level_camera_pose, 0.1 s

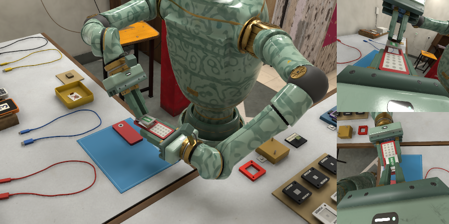R -58 562 748, 46 78 -43, -63 -5 -77, 13. L -29 606 730, -78 0 63, 63 -2 78, 48. Base. Camera 717, 2 60 80, 100 -3 0
R486641437546578457437495423013 L493651433422500563563498578048 B500500500

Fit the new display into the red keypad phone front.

R486642438546578457436495423009 L493651433422500563563498578037
